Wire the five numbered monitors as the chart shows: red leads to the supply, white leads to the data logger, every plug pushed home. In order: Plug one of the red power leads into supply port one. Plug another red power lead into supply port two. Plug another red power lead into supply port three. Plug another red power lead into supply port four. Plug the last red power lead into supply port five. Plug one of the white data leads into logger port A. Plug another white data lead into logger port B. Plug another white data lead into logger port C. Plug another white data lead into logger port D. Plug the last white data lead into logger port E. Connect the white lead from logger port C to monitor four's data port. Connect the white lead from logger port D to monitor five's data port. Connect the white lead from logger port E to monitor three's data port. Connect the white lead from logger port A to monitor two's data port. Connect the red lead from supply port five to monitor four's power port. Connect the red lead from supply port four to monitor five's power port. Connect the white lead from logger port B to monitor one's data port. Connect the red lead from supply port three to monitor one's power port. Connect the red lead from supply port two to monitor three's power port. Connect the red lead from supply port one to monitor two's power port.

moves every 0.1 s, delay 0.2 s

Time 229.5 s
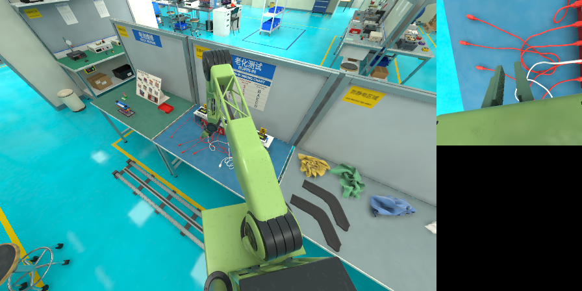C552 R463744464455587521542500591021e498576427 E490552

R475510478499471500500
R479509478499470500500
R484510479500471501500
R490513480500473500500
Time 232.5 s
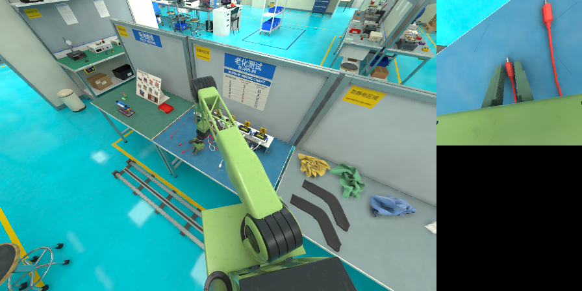C552 R445773439461587469436500577021e481607430 E490552

hold
hold
hold
hold
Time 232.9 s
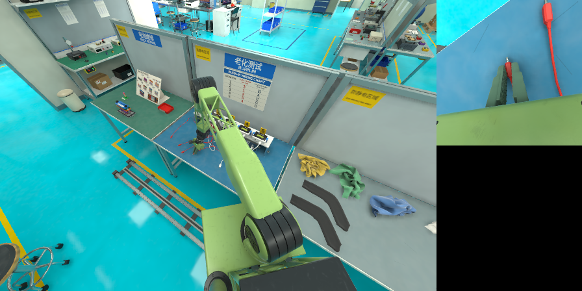C552 R445773439461587469436500577012e481607430 E490552

hold
hold
hold
R500494500
R500486501500501500500
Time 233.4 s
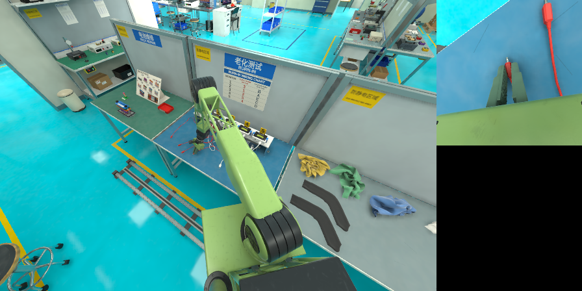C552 R445773439461587469436500577011e481607430 E490552

R497476504500505500500
R494469507500509500500
R493462512500514500500
R494459516499519500500
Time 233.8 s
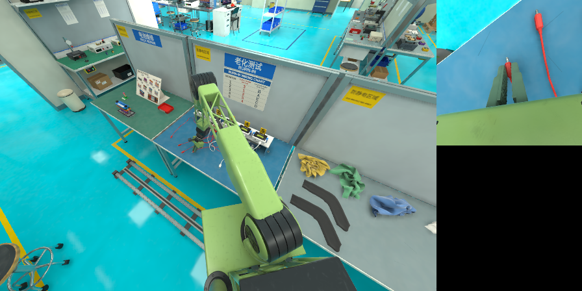C552 R445766440460587471441499581011e482602429 E490552

R502465516499523500500
R511474516500526500500
R521483514500527500500
R528489512500527500500
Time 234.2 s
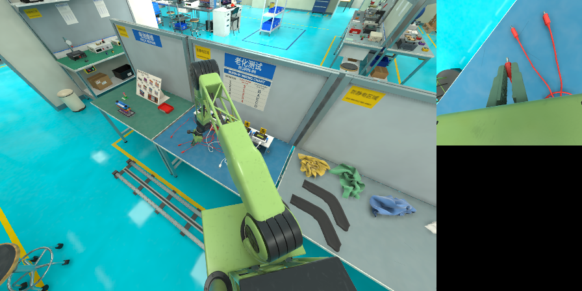C552 R444750447453587484469500595011e485586426 E490552

R533492512501527500500
R536492513500527500500
R539492512500528500500
R542492511500528500500
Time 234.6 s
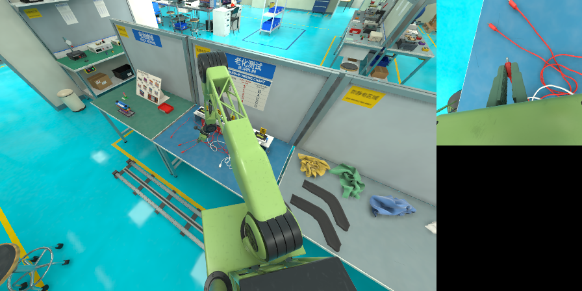C552 R457744453450587505510500599011e494577426 E490552

R546492510500528499500
R551492509500529499500
R555492508500530500500
R557492506501529500500
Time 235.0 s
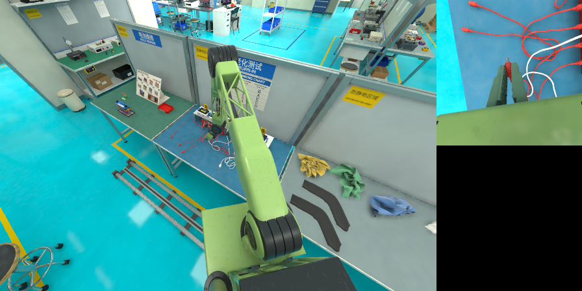C552 R477741457457587525552500586011e506572427 E490552

R557493503501528499500
R557493500500527499500
R558494497499527499500
R558494495500526500500
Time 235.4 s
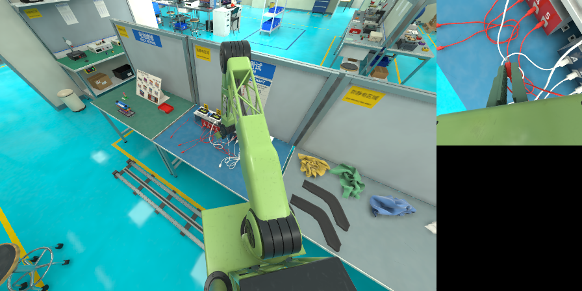C552 R502737459472586542583500555011e519568428 E490552

R557494493500525500500
R556494491500525499500
R556495488500525499500
R556496486500525499500
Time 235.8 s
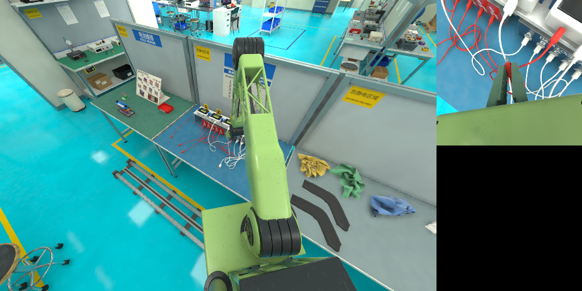C552 R528734456490587549598501519011e533564428 E490552

R555496484500524499500
R553497482500524500500
R550500483500523500500
R545504488500521499500
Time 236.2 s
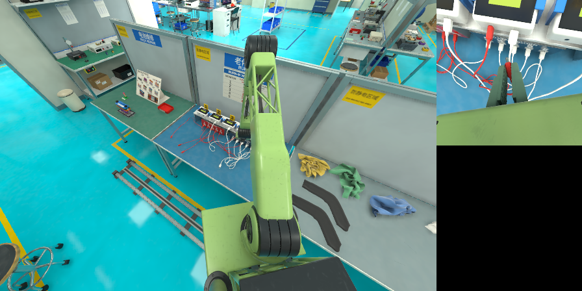C552 R553732449509587549598500481011e546563428 E490552

R537509493500519499500
R527514500500516500500
R518514505500511500500
R510507507500506500500
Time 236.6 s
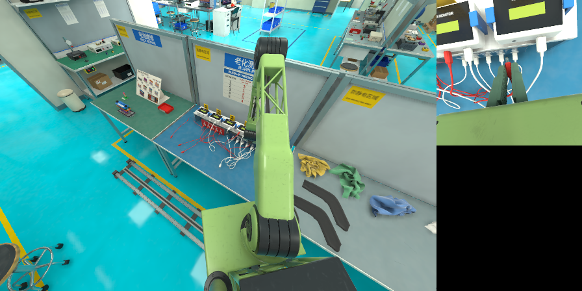C552 R572735444524587544588500452011e557564428 E490552

R505502505
R503500503
R501501502
R500500501
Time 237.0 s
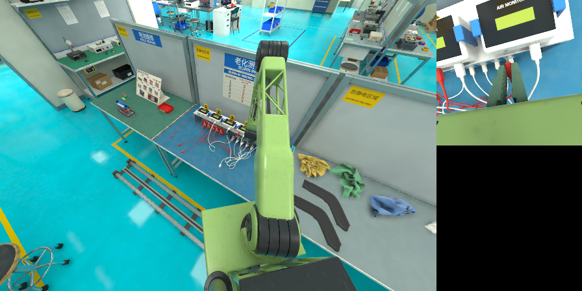C552 R576738447527587542583500445011e560568429 E490552

hold
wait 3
R501500500
R502500502500501499500
R503500504
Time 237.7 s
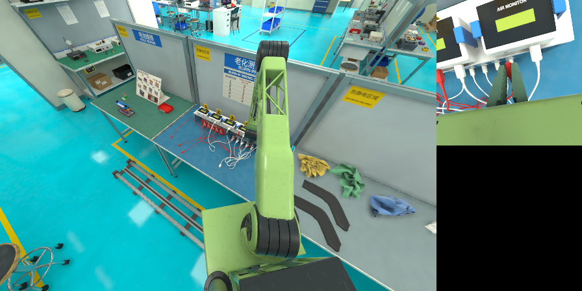C552 R576738447527587542584500445011e560568429 E490552

R503500504
R503500504
R503500505
R503500505
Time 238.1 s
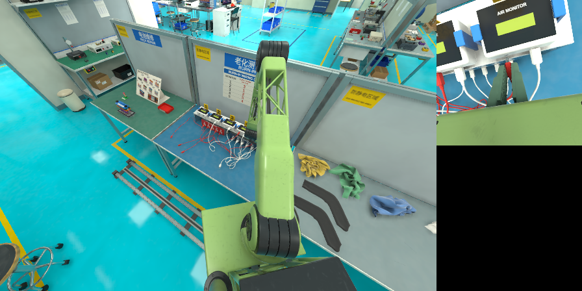C552 R577738448528586541583499444011e560568429 E490552

R504499505
R504500506
R504500507
R505500507
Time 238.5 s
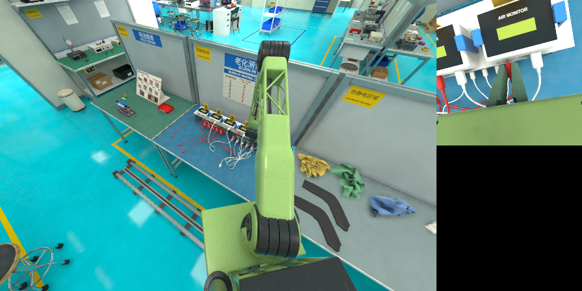C552 R578738450528587541583500444011e561568429 E490552

R505500508
hold
hold
hold
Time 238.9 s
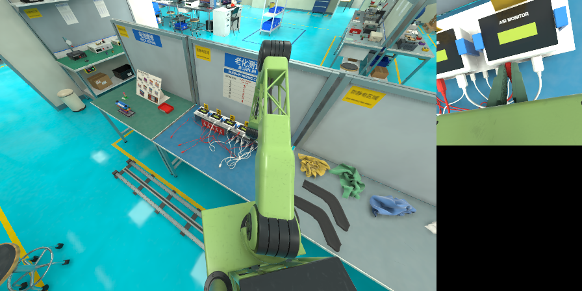C552 R579738451528587541583500445011e562567429 E490552

R502500503
R501500502
R501499501
hold
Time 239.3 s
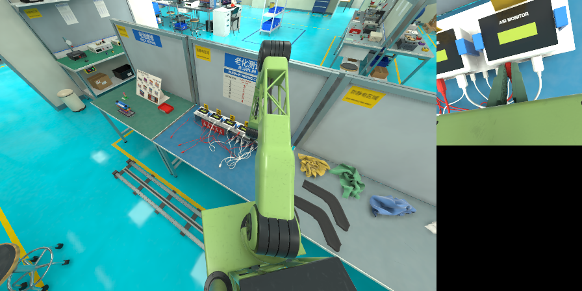C552 R579738451528587541583500444011e562567429 E490552

R501499500
hold
hold
R500500500500500500500
hold
hold
hold
R500500500500500500510
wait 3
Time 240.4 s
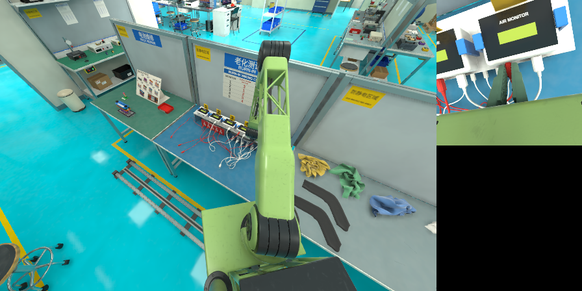C552 R579738451528587541583500444012e562568429 E490552

R500498499
R498493497
R494489494500498500500
R486486491500494500500
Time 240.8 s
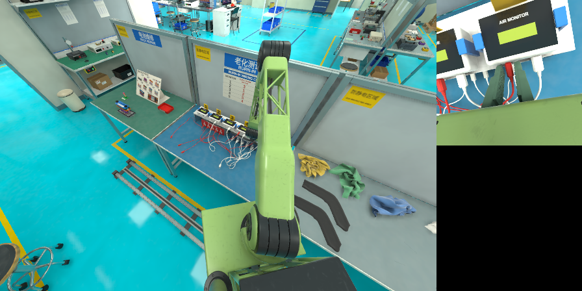C552 R579738451528587541583500444021e562567429 E490552

R478486491500489500500
R469489493500482500500
R462494498500476500505
R457501505500473500500
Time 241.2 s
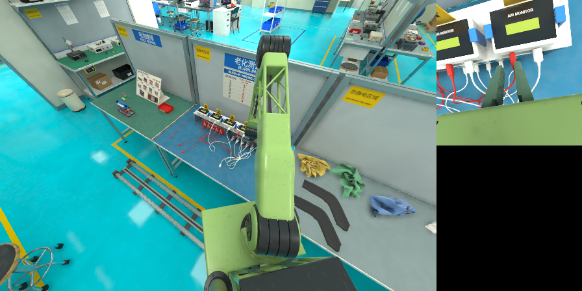C552 R573732447524587544588500453021e558562427 E490552

R454505509500471500500
R453507509500470500500
R453508507500469501500
R454509503500469501500
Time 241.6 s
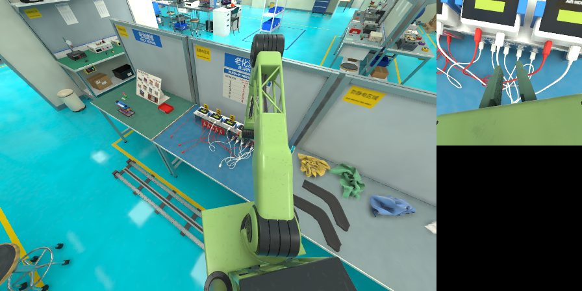C552 R554732449506587550600499491026e552562427 E490552

R455509499500469501500
R456508495500469501500
R458508492500470501500
R460508489500470501500
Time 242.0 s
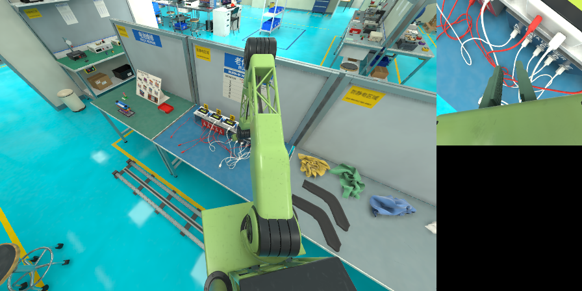C552 R534735450482587547593499537026e545565429 E490552

R462508486500469500500
R465508483500469500500
R468509481500470501500
R471509479499470501500
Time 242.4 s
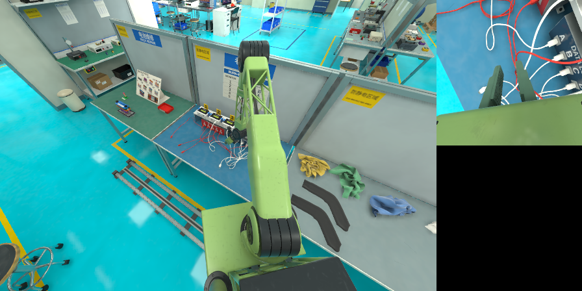C552 R516739445463587534566499575026e539568430 E490552

R474508478499469500500
R479508477500469500500
R482508475500470501500
R486508475499470500500
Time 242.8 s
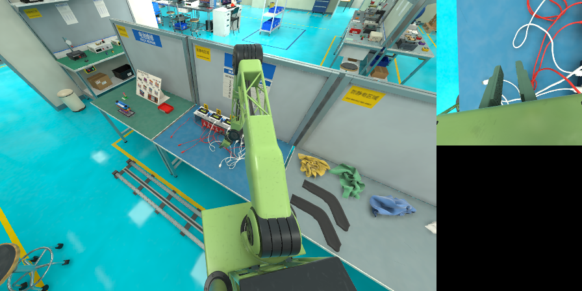C552 R503742436452587513526499597026e533572431 E490552

R489508476499470500500
R494508477500470500500
R497508478500470500500
R500508478500470500500
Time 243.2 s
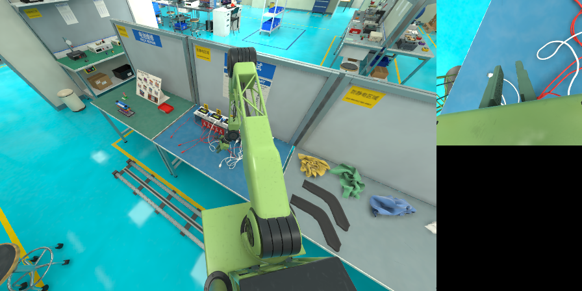C552 R496746425451587490479500598026e527575432 E490552

R503508481499470500500
R506508484499472500500
R509510486500474500500
R511513488500476500500
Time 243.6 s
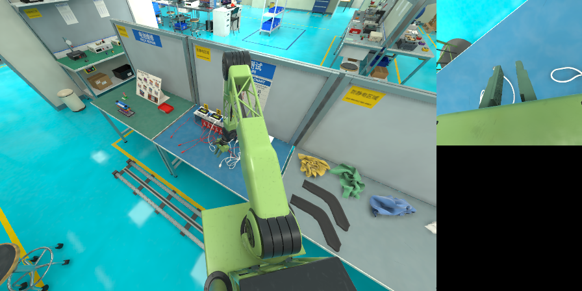C552 R496749416461587469437499578026e521579433 E490552

R513517490500478499500
R514520492500481499500
R512519494500485500500
R509514496500491500500
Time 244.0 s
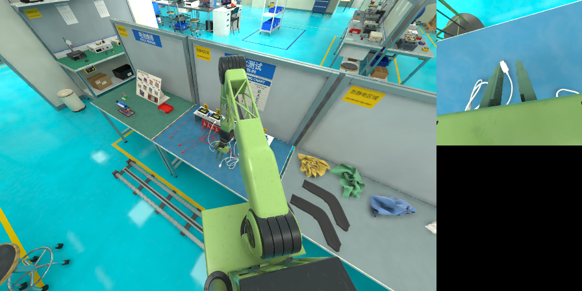C552 R501755410475587457413499549026e517585434 E490552

R505508498500495499500
R502503499
R501501500500499500500
R500501500
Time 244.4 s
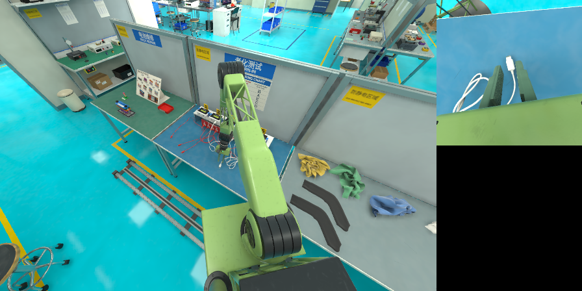C552 R505762408482587453406499535026e516591436 E490552

hold
hold
hold
hold
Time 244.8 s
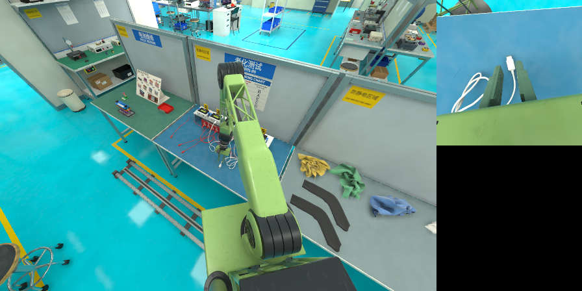C552 R505762408483587453406499534026e516592436 E490552

R500504498500499500500
R499508496
R498512495500499500500
R498515495
R499514496500499499500
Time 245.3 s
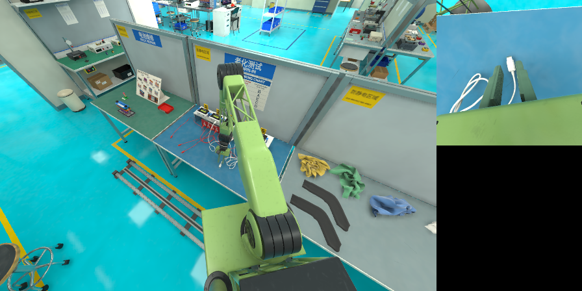C552 R505764407483587453406499533026e516593436 E490552

R500511498
R500509499
R500509500
R500507500
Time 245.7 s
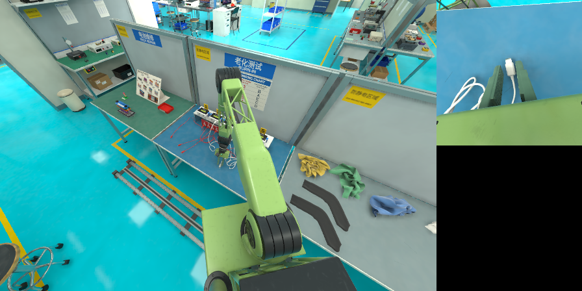C552 R504769406484587453405500532026e514599437 E490552

R500505500
R500503500
R500502500
hold
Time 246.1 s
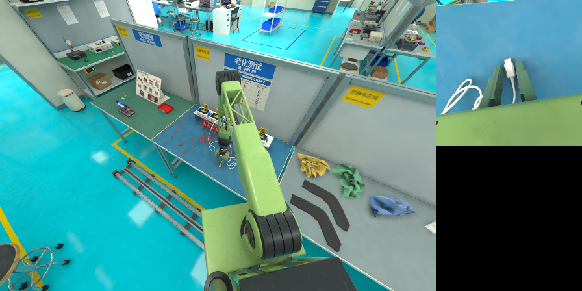C552 R504773406484587453405500532026e514602438 E490552

R500500500500500500474
hold
hold
hold
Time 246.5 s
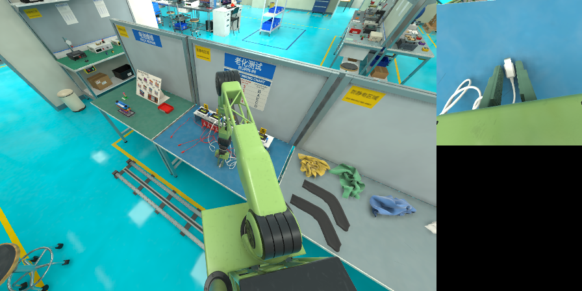C552 R504773406484587453405500532024e514603438 E490552

hold
hold
hold
hold
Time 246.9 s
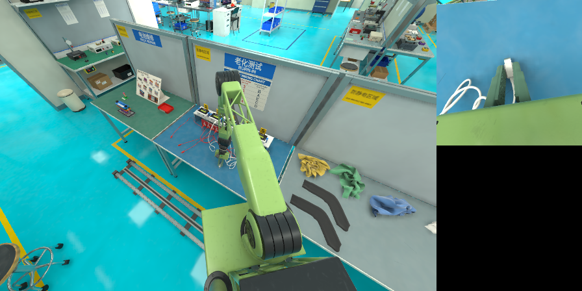C552 R504773406484587453405500532016e514603438 E490552

R500494500
R499487501500501500500
R495477502500505500500
R491470503500509500500
R484463507499515501500
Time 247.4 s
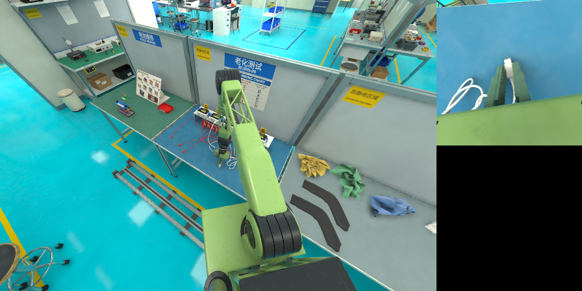C552 R504770406484587453405500533016e514600437 E490552

R476459513499521501500
R469464521498525501500
R462472529497527503500
R459481535497527504500
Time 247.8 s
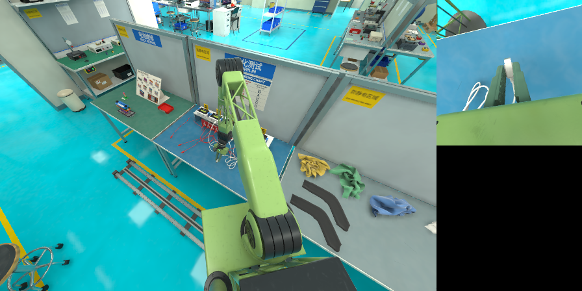C552 R497755409474587457415500553016e514584433 E490552

R458487539497527505500
R458490541497527506500
R461490544498528506500
R463490547499528506500
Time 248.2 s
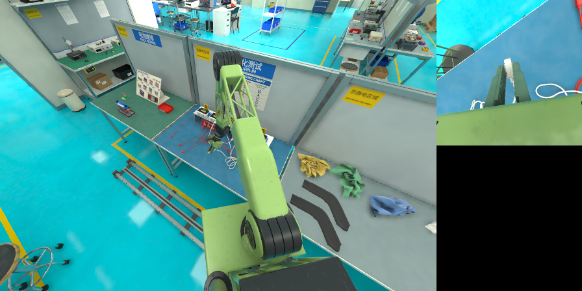C552 R479745424455583468444501583016e511578431 E490552

R466490549499528506500
R469490551499529506500
R471489552500530507500
R474489552502530506500
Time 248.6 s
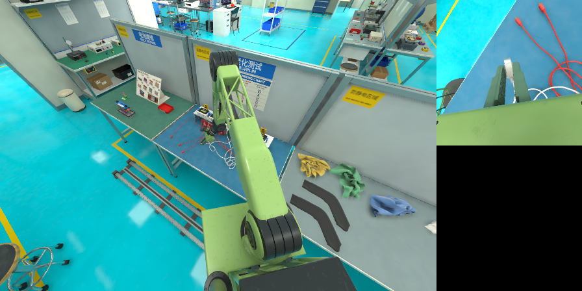C552 R463740444439578488482501598016e507577430 E490552

R479490553502530505500
R483491553502530505500
R487491552503530504500
R490492548503530503500
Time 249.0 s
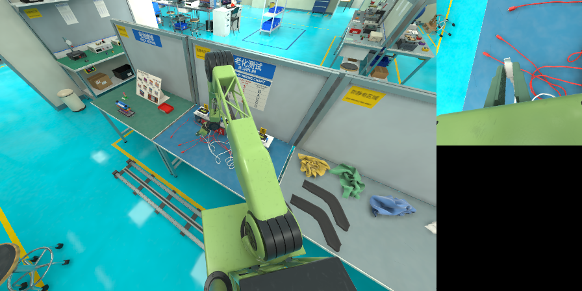C552 R452735468433572518527501596016e501577428 E490552

R494493544502529502500
R497494541502527501500
R500495537502526500500
R501496533501525499500
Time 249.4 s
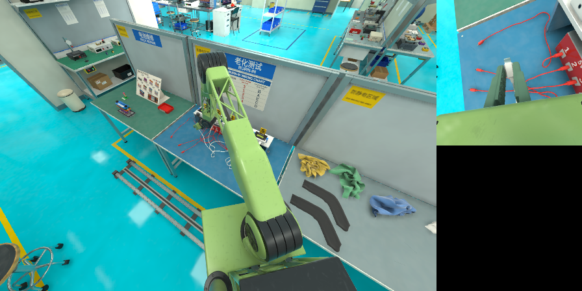C552 R447731489444568548566501575016e493578426 E490552

R502497528500523499500
R503498524499521499500
R504500520498520498500
R504501515497517498500
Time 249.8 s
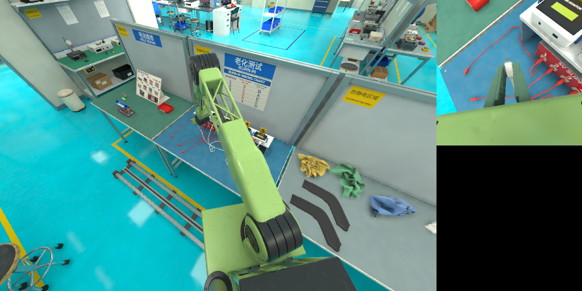C552 R447728504465567565589501546016e484578423 E490552

R503501512497515499500
R504501512497514499500
R503501511496513499500
R502502508496512499500
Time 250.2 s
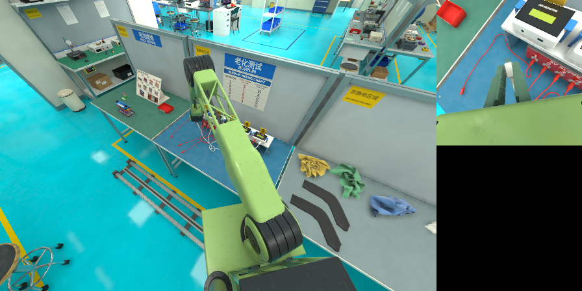C552 R449728511485570569598501521016e479580421 E490552

R502502505496510499500
R502502504496510500500
R503501505495510500500
R503502505495509500500
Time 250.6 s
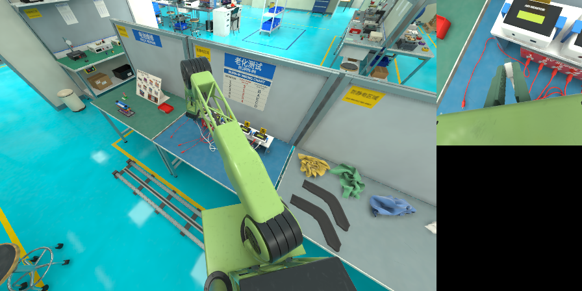C552 R450729515498575567600500503016e475581421 E490552

R502502505496509500500
R503502504496510500500
R503503503495511501500
R503503503495511501500
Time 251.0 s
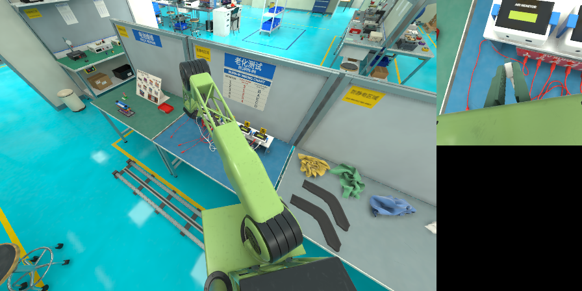C552 R451729518507579561599500489016e474583420 E490552

R502502503495510501500
R504503503496512501500
R510508504495516502500
R514513505495518502500
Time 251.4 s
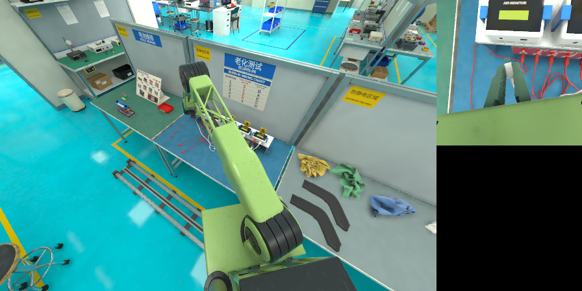C552 R452731519515583553596500473016e473587421 E490552

R518516505498517501500
R517513505500512500500
R511507505500506500500
R506502505
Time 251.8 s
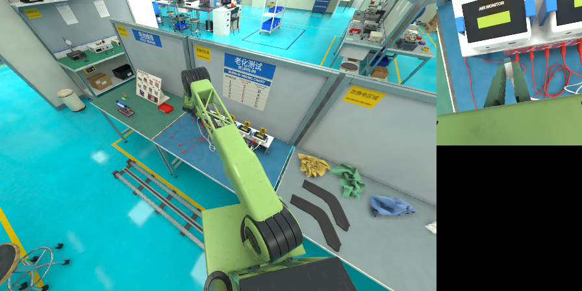C552 R458736521525587543586500450016e474594424 E490552

R502500503
R501500501
hold
hold
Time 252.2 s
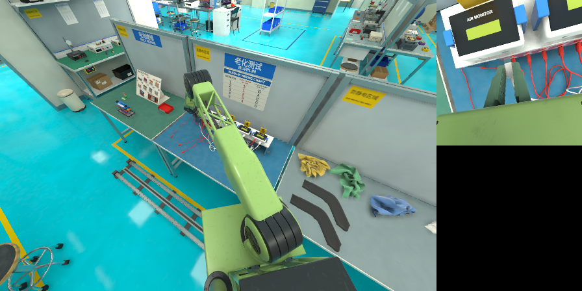C552 R462738523527587542584500445016e475597425 E490552

R500500500500501500500
hold
hold
hold
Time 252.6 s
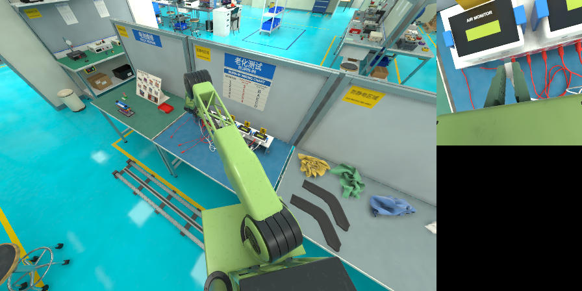C552 R462738523528587542583500445016e476597425 E490552

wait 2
R500500501
R501499503
R503499504
R503500504
R503500504
R503500505
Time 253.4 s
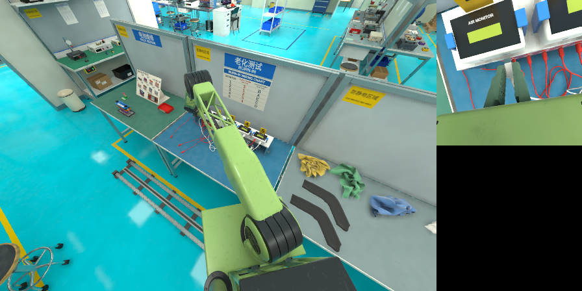C552 R462737524528587542583500444016e476598426 E490552

R503500505
R504500505
R504500506
R504500507
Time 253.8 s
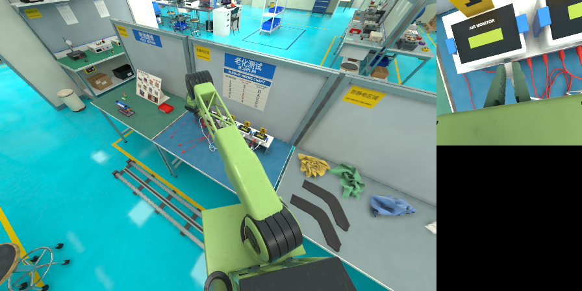C552 R463737526528587541583500444016e477599426 E490552

R504500508
R504500508
R504500507
hold
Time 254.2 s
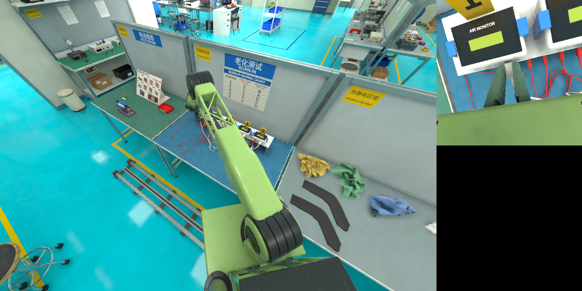C552 R464737527528587540583500444016e478600427 E490552

hold
R502500504
R501500503
R501500502
